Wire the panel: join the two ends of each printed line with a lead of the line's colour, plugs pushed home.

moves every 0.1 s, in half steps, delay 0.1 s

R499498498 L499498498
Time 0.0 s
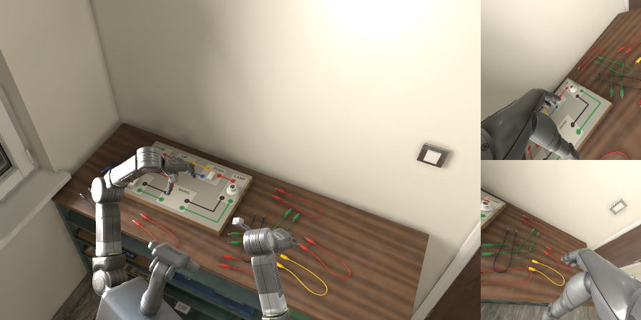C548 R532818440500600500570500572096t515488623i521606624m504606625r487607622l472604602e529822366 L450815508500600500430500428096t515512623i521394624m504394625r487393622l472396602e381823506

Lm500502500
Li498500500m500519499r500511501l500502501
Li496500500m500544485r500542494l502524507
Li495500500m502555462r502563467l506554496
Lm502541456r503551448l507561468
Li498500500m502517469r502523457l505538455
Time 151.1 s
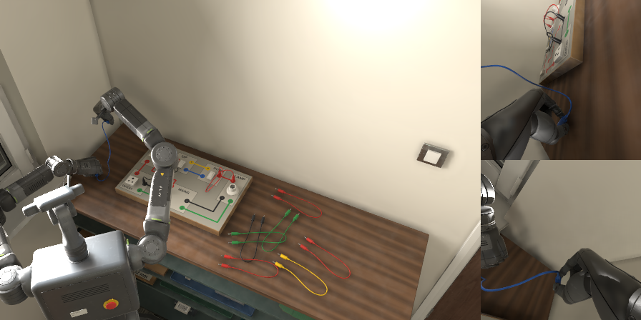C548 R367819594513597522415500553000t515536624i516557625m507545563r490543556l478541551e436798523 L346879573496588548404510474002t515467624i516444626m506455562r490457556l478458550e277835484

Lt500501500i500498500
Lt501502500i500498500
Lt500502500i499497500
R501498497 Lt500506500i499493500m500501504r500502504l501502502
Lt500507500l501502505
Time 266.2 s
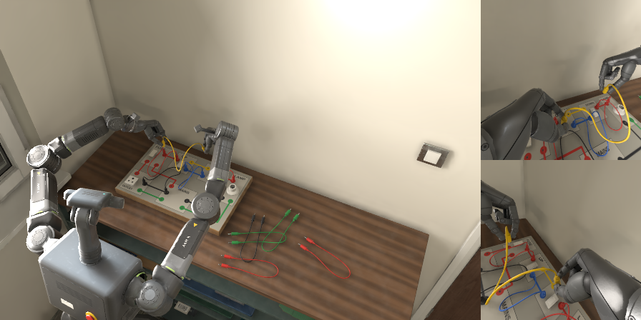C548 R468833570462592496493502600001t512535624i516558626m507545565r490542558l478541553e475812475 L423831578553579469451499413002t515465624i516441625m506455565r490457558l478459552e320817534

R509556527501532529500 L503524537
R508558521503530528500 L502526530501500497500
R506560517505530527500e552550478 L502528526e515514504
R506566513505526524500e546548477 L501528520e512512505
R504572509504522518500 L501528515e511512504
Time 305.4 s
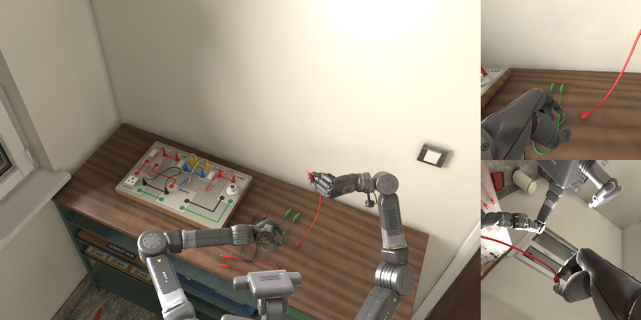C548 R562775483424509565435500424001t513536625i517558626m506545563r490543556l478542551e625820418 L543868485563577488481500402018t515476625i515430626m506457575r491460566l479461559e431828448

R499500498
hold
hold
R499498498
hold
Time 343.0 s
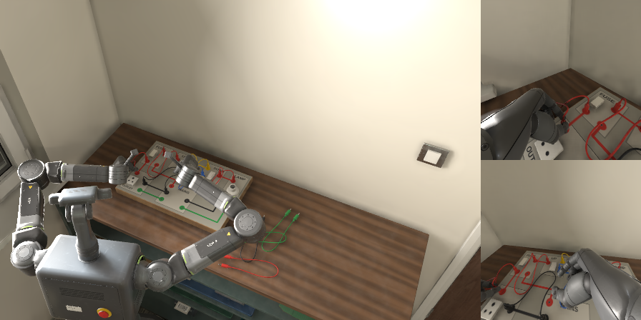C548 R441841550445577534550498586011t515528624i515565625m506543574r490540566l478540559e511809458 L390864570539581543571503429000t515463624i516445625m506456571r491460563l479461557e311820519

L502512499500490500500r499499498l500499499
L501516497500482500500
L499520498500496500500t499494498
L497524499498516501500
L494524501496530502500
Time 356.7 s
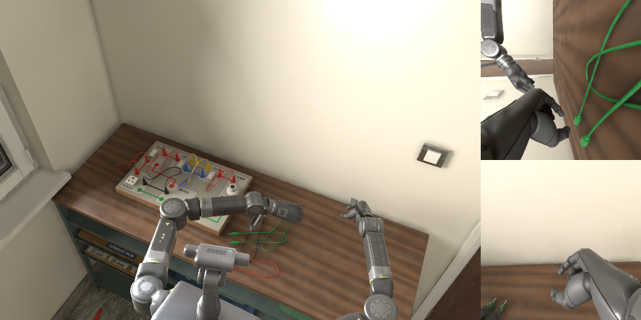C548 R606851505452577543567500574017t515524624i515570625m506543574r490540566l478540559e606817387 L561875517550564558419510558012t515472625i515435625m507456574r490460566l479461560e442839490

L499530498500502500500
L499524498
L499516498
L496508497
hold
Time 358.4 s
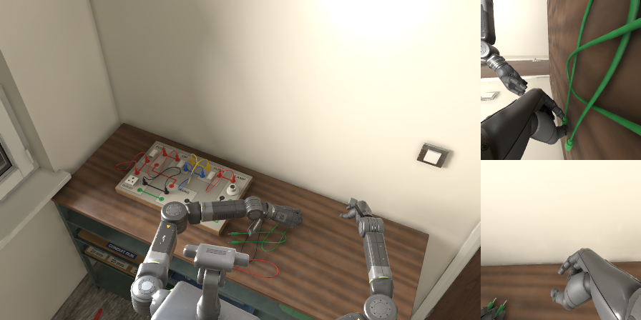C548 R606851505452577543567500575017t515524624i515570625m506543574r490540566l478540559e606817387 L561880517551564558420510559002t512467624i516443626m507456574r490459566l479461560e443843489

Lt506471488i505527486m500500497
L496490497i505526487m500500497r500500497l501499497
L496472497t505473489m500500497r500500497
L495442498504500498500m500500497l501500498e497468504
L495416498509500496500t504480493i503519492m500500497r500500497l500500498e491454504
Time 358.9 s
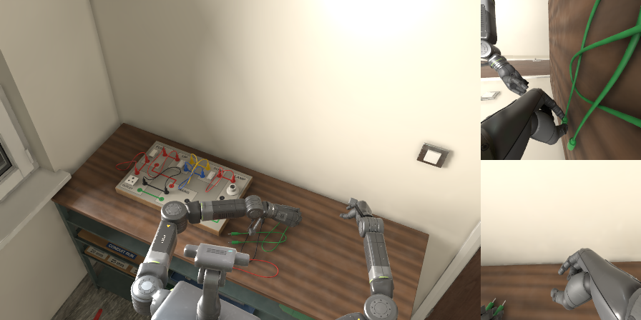C548 R606851505452577543567500575017t515524624i515570625m506543574r490540566l478540559e606817387 L561876517551564558420510559000t512465624i516444625m507456569r490460561l479460555e442841490

L490402498516500492500t504488497i502511496m500500497l500500498e484450504
L486396498518500491500m500500497r500499497l500500498e479454504
L482390500520502490500t504488496m500500497r500499497l500499498e476456501
L480390501520502490500m500500497e478458500
L479388504520502490500e477460498
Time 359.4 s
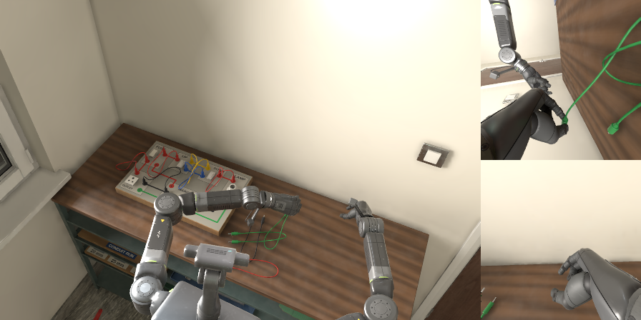C548 R606851505452577543567500575017t515524624i515570625m506543574r490540566l478540559e606817387 L559851518555551566421508561001t513466624i517444625m507456564r490459557l479460552e437829490

L479392502520502490500m500499498r499499499l500499499e477462498
L477392503521502489500e479464497
L477390503521502487500e478466496
L475390504519502488500e479468495
L473390505519502488500e484468495
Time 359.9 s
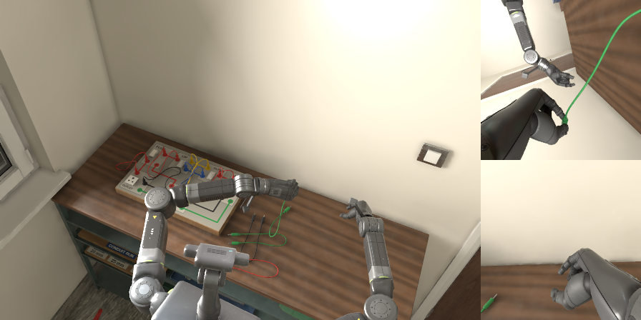C548 R606851505452577543567500575017t515524624i515570625m506543574r490540566l478540559e606817387 L554825519560534572422505563002t513466624i517444625m507455562r490458556l478459551e431820490

R484502495 L475392504520502490500e486470494
R460504487 L476392505521502487500e488476495
R433510478500498500500 L479390504521504487500e493478495
R412514472 L479390504521504487500e495478494
R403520472 L483392502518502491500
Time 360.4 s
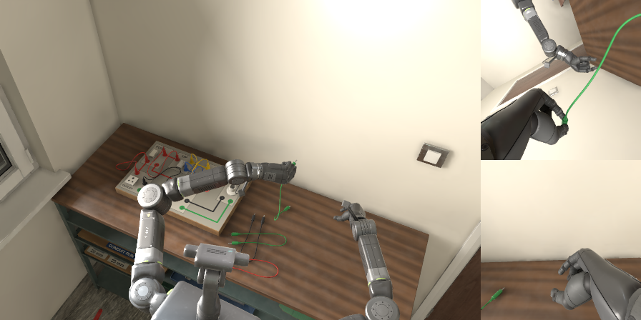C548 R596853502452577543566500575017t515524624i515570625m506543574r490540566l478540559e607815384 L549799521565516574424501565002t513466624i517444625m507455562r490458556l478459551e428813488

R397522473 L485394501514502493500
R399530477 L488404499508502494500
R402534484 L491414500
R409536492e491502527 L494426501
R418538501e488506538 L497438499
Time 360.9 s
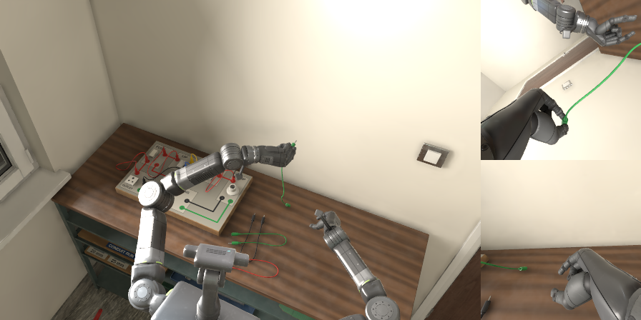C548 R573860498452577543566499575017t515524624i515570625m506543574r490540566l478540559e606813385 L547777521566509574425500566002t513466624i517444625m507455562r490458556l478459551e432807486

R430540508e487510540 L496464497
R444540513 L496502497
R462528513 L497520499
R481516507 L497520499
R495502503
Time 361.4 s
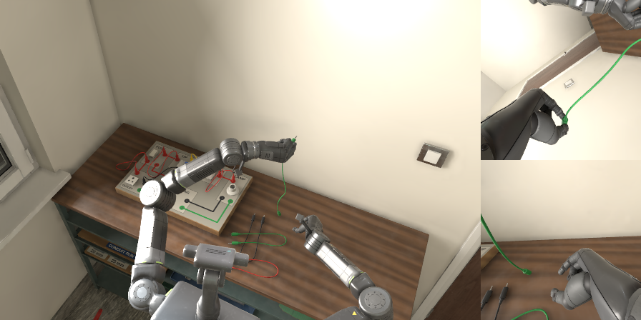C548 R562868501452577542566500575017t515524624i515570625m506543574r490540566l478540559e604816393 L547776522566509575425500566002t513466624i517444625m507455562r490458556l478459551e432806486

hold
hold
hold
hold
hold
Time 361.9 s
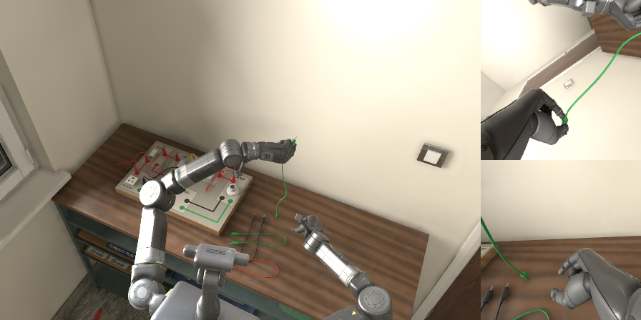C548 R562868501452577543566500575017t515524624i515570625m506543574r490540566l478540559e603816393 L547776521566509575425500566002t513466624i517444625m507455562r490458556l478459551e432806486

hold
hold
R499498498 Lt501487496r500499499
hold
hold
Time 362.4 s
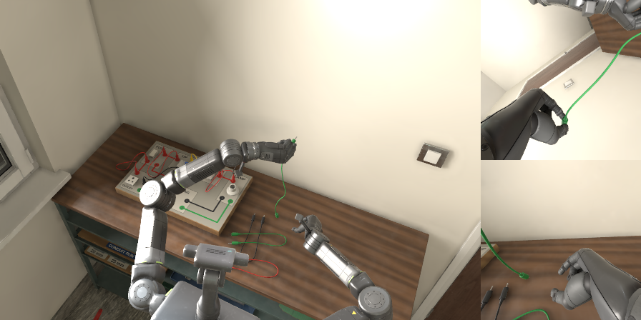C548 R562868501452577543566500575017t515524624i515570625m506543574r490540566l478540559e604816393 L547776521566509575425500566001t512466624i517444625m507455562r490457556l478459551e432806486

R481510512509500491500t500498500i499502500
R459520525518500482500t500496500i499503500
R440526537526498476500i500503500
R438520542529500477500e472550561
R442514540524500481500
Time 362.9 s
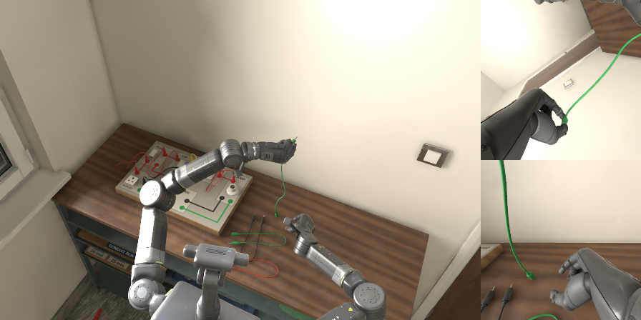C548 R554873508462576553565481574022t514521624i515573625m506543574r490540566l478540559e600824401 L547776521566509575425500566001t512466624i517444625m507455562r490457556l478459551e432806486

R446508536519500484500
R457502530 Lt503487496
R465502524
R480498514
hold
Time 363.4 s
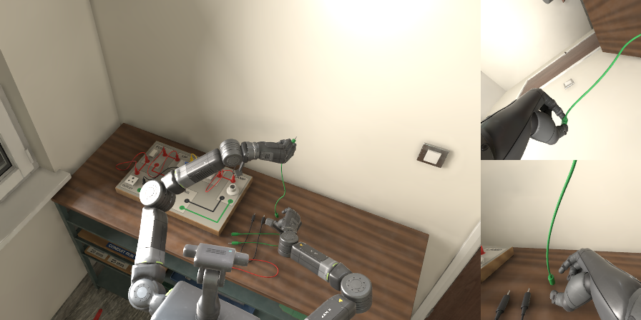C548 R544874515467574559563471572023t514520624i515573625m506543574r490540566l478540559e594829411 L547776521566509575425500566001t512466624i517444625m507455562r490457556l478459551e432806486

hold
R502498499
hold
hold
R491498504499502494500t501504500i500496500e486492516
R486498512499502489500t501507499i500495499m500500499r500500499e477490525
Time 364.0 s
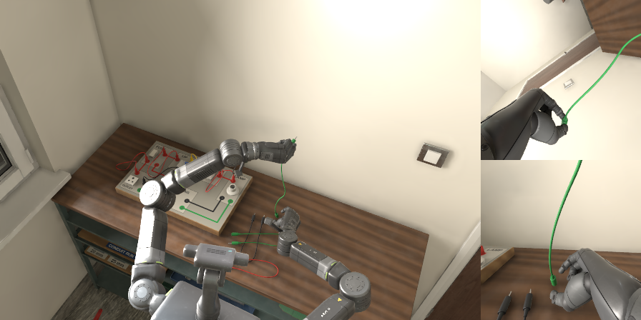C548 R545874516467574559563471572023t514520624i515573625m506543574r490540566l478540559e594829411 L547776521566509575425500566001t512466624i517444625m507455562r490457556l478459551e432807486

R485498510500502491500t500502500i499499500m501500500r501500500e477492525
R493498504t500503500i500496500r501500500
Rt500502501i500497501m500500501r500500501
Ri500496500
Rt500504500i500495500
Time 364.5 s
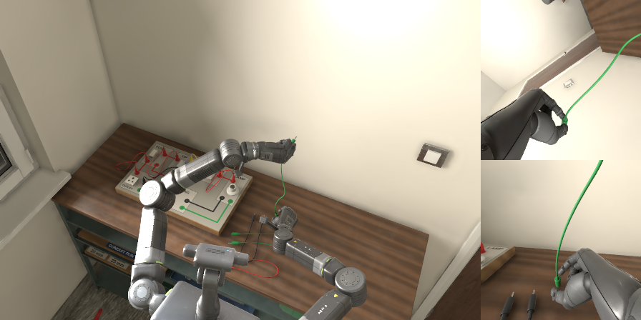C548 R543874517472576559562468571014t515526624i515567626m506543574r490540566l478540559e591827414 L547776521566509575425500566001t512466624i517444625m507455562r490457556l478459551e432807486

R499498498t500505500i500494500
Rt500505500
Rt500504500i501494500
Rt500504500i501494500
Rt500504500i501494500 Lt504487496
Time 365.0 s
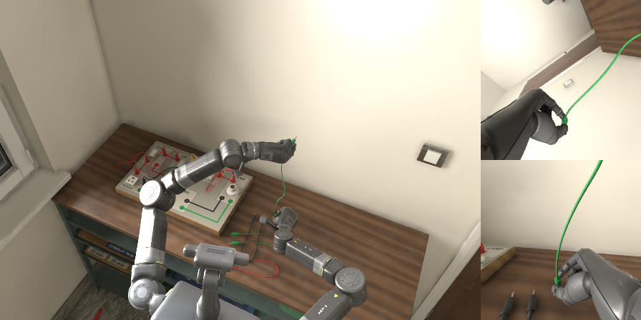C548 R543874517472576559562468571004t515532624i516560626m506543574r490540566l478540559e591827414 L547776521566509575425500566001t512466624i517444625m507455562r490457556l478459551e432806486

Rt500501500
Rt501511496i502488495m500500498r500500498l501500499
Rt502522491i504479490m500500497r500500497l501500497
Rt503529487i505474486m500500497
Rt503528488m500500497r500500497
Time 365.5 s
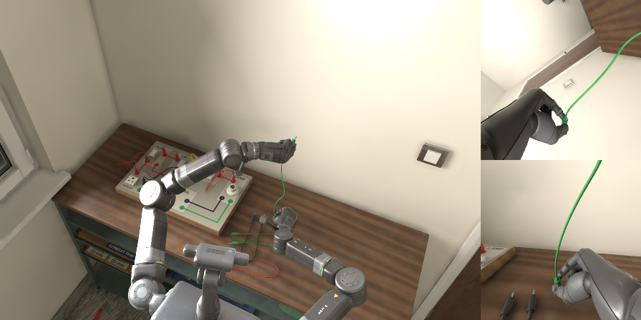C548 R543875517472576559562468571001t515534624i516556625m506543572r490540564l479540557e591827414 L547776521566509575425500566002t513466624i517444625m507455562r490457556l478459551e432807486

Rm500500497r500500497l500500498
Rm500500497l501501498
Rm500500497r500500497l501501498
Rm500500497l500501498
R501494497m500500497r500500497l500500498 L493498499496494504500
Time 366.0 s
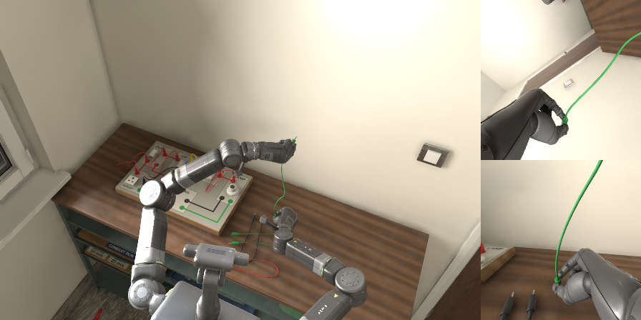C548 R543875517472576559562468571000t515535624i516556625m506544567r490540560l479541554e591827414 L547776521566509575425500566002t513466624i517444625m507455562r490457556l478459551e432806486

R501488497 L484500504487482511500e490462485
R503482496m500500497r500501498l500501498 L476500505481472516500
R504476496 L472502503479468515500
R506474495 L472508503476468514500
R504472496m500501498r499501499 L475514504476468514500
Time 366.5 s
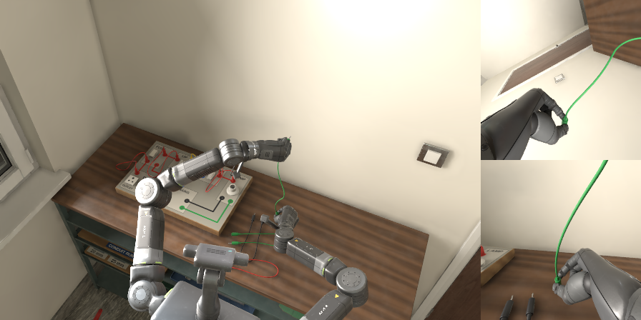C548 R544871517472576559562468571000t515535624i516556625m506544564r490541557l478542551e592825413 L541777523548526584413500550002t513466624i517444625m507455562r490457556l478459551e430796482

R504470496 L477516503475470513500
R506466495498500501500 L476514501474468511500
R508464494496500502500r500501499e504472489 L476516501473468509500
R508462494e502468490 L476516501473468509500
R508458494497500504500 L479518499472468507500
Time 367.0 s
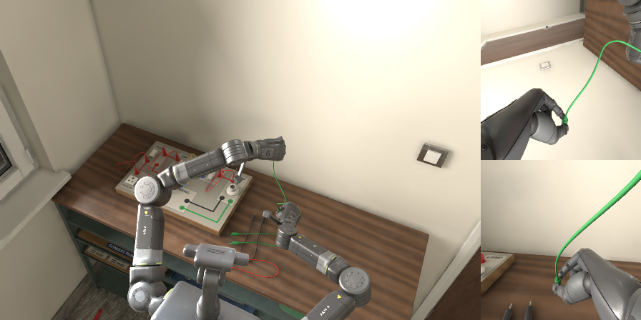C548 R545863516471576558563470572001t515535624i516556625m506545562r490542556l478542551e593820411 L535783524523548585404500526002t514466624i517444625m507455562r490457556l478459551e432789478

R508458494496500504500 L480520501472468507500
R508454494496498504500 L480518501473468505500e520480486
R510454493496498504500 L480520501472468503500e518484487
R507454492496500504500 L478520500471468501500e517488489
R507454492496500504500 L479522502471468501500e519496493
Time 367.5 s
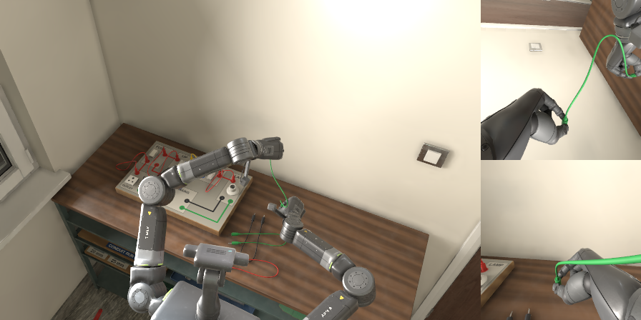C548 R547854515467577555563475573001t515535624i516556625m506545562r490542556l478542551e594813407 L529789525500567574400500500002t514466624i517444625m507455562r490457556l478459551e436785475

R505456493 L479522502472470498500e518496496
R505454493497498504500 L479522502473468496500e514498497
R505454493496498504500 L480522501473468496500e514498497
R504452491496500504500 L480522501472468494500
R504454491496500504500 L479524502472470494500t502487496
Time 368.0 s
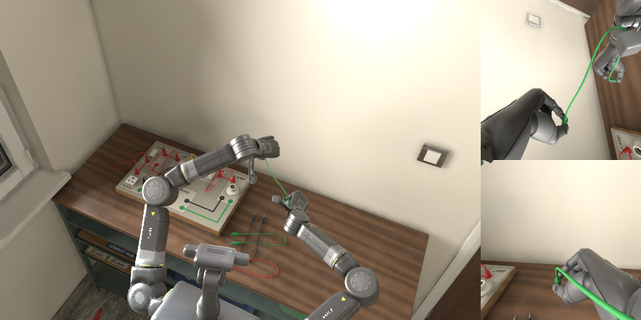C548 R548843513464578552563479575001t515535624i516556625m506545562r490542556l478542551e594807404 L524795525485582555403499475002t514466624i517444625m507455562r490457556l478459551e439784474

R503458492 L477524503473468491500
R501456493497500504500 L477524503475468490500
R500456491496500504500 L477524503476468488500
R499454489496500504500e494476492 L476524501476470488500
R497456490495500503500e495476489 L476524501475470486500
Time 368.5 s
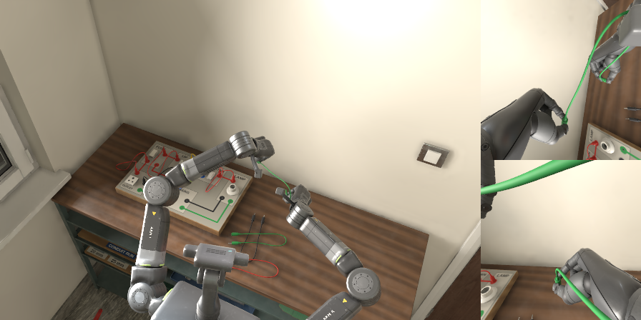C548 R549833511462578550564484575001t515535624i516556625m506545562r490542556l478542551e594802401 L519802525481593532413499451002t513466624i517444625m507455562r490457556l478459551e439786475

R495460489496498502500e492476493 L478524500477468485500
R492462488497498504500e494484496 L476526501478468482500
R492462488497500504500 L476526501479468481500
R489466487496500504500 L476526501479468481500e470512508
R489472492 L479520499483474484500
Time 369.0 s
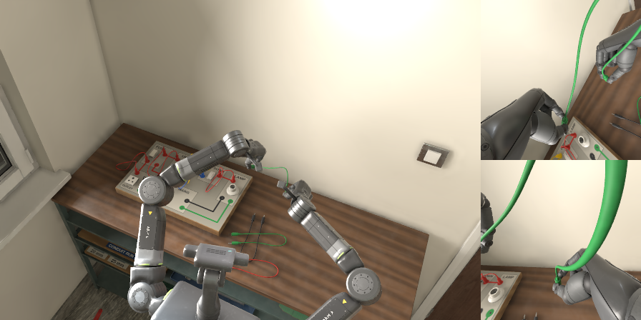C548 R547825509459578547564488576001t515535624i516556625m506545562r490542556l478542551e592798400 L514809525489599510428499430001t513466624i517444625m507455562r490457556l478459551e433789478

R493484495
R498494496
hold
hold
hold
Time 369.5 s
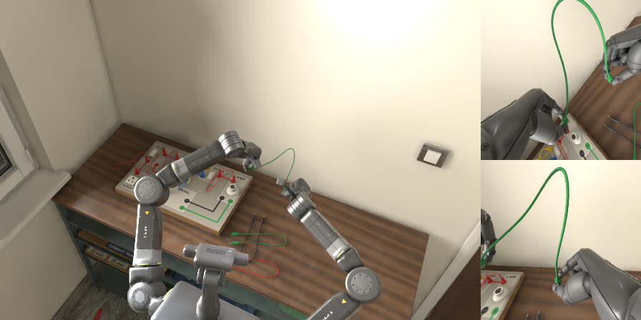C548 R547823508459578546564489576001t515535624i516556625m506545562r490542556l478542551e592797400 L513810525493600505433499426001t513466624i517444625m507455562r490457556l478459551e431790478

hold
L499498498
hold
hold
hold
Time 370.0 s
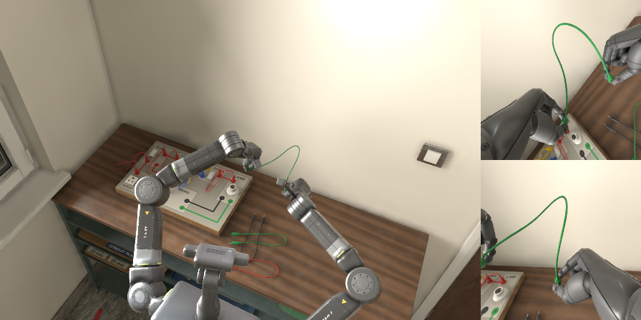C548 R547823508459578546564489576001t515535624i516556625m506545562r490542556l478542551e592797400 L513810525493600505433499426001t513466624i517444625m507455562r490457556l478459551e431790478

hold
B500503501
B499511503
B498522506
B496533509
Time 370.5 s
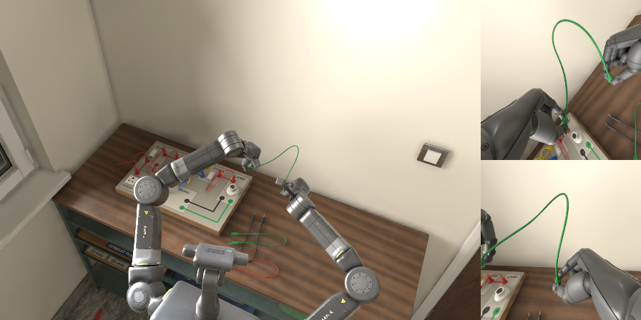C548 R543823510458578546563489577001t515535624i516556625m506545562r490542556l478542551e588797402 L509810526492600505433498426001t513466624i517444625m507455562r490457556l478459551e426790479

B495543512
B494552515
B493558517
B492563518
B492566519
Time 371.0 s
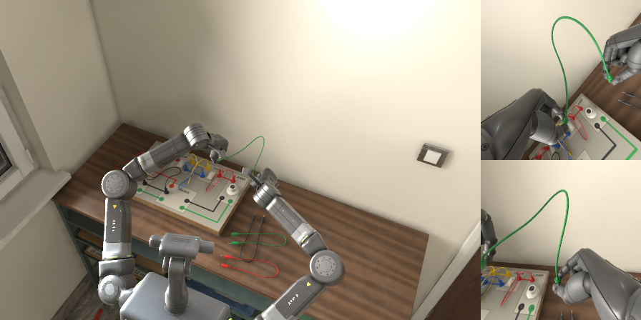C548 R509823523456578544559489580001t515535624i516556625m506545562r490542556l478542551e561797417 L474810537492600504437499422001t513466624i517444625m507455562r490457556l478459551e395790485

B492568519
B492567519
B492565519
B492561518
B493554516
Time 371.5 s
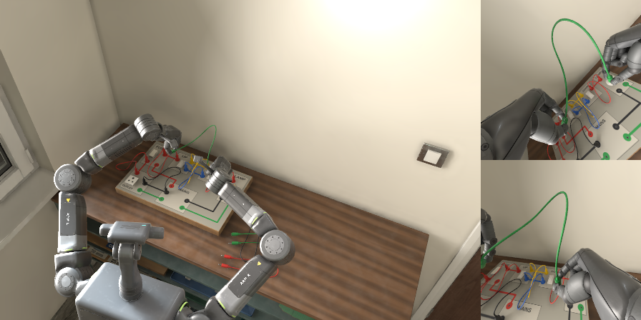C548 R466823536453578541553489584001t515535624i516556625m506545562r490542556l478542551e526797433 L430810548492600504443499418001t513466624i517444625m507455562r490457556l478459551e356790490

B495547513
B496537510
B497527507
B498515505
hold
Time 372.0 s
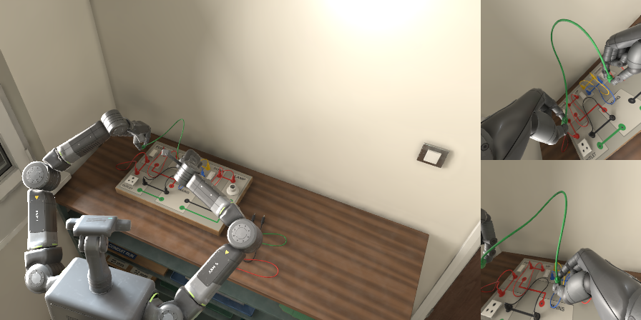C548 R444823541452578539551489585001t515535624i516556625m506545562r490542556l478542551e507797440 L408811552492600504445499416001t513466624i517444625m507455562r490457556l478459551e336790492

hold
hold
hold
hold
hold
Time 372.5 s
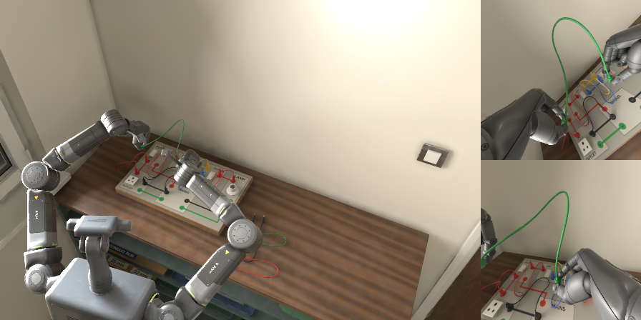C548 R445823541452578539551489586001t515535624i516556625m506545562r490542556l478542551e507797441 L408810552492600504446499416001t513466624i517444625m507455562r490457556l478459551e335790492

hold
hold
R483506493 L479502488496488491500
R464514487499500503500t503524490i504478490r500501499 L455508482491476482500t502489497i501510497
R449524483497500504500t503521492i504481492 L435512477487468475500t502490497i501508497
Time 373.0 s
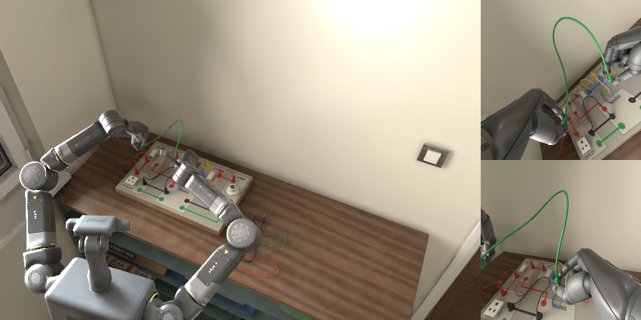C548 R442825540451578539551489586001t515535624i516556625m506545562r490542556l478542551e506797442 L405811550497600501451499413002t513466624i517444626m507455562r490457556l478459551e330791492

R446528482497500504500t503519493i503483493 L435514477487468473500t502491497
R449536483496498502500t503517494i501483493 L438516475488468472500t501492498
R456542484496498502500t504511497i498489496e483506520 L443518475491470473500i500507498m500500501
R462548486497500504500t504506499i499494498e485508519 L443522475491470473500t501493498r500500501
R466552486497500504500m500500501r500500501 L445524476493468472500t502493498i500506498
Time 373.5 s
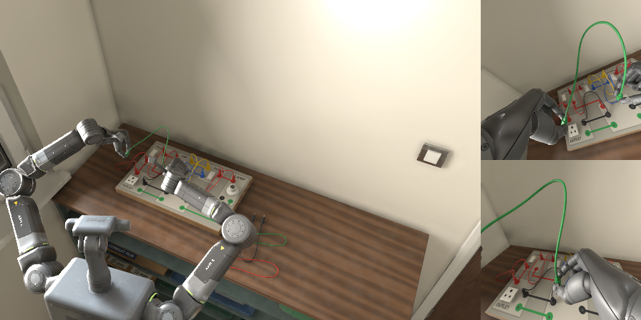C548 R430834537449578537550492586002t516534624i517557626m506545562r490543556l478542551e502798446 L391816545520598494475499403002t513466624i516443626m507455563r490457556l478459551e310797488

R470556488496500504500t502507498i500494498 L445530476493468472500i501507498m500500501l500500501
R475556490m500500502l500500501 L448534477497468472500e427538465
R483556493497500504500 L451540478497468472500t501493498r500500501e429538462
R487554493497500504500 L455542478499468471500m500501501
R492550493 L461546479499468471500
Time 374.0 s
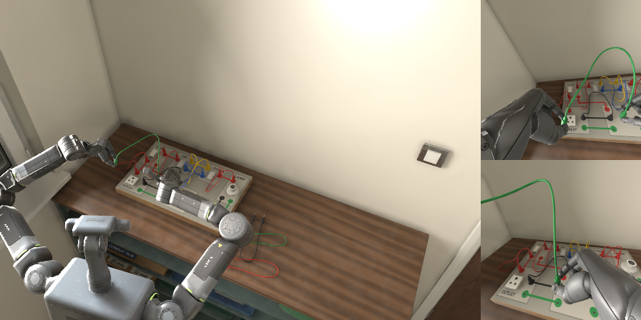C548 R424847535447577535551496586002t517534624i516558626m506545564r490543557l478542552e501804450 L379824540543590499501499400002t513466624i516443626m507455564r490457557l478459552e293806480

R493548495497498504500 L466552481502470472500
R496544497t499508498i501492498e500522509 L471556483504468473500
R499542498i501492497m500500499 L477558485505470475500
R498536496i501491497l500500499 L485562488503480483500
R500534496t500509497r500500499 L492564493500490491500
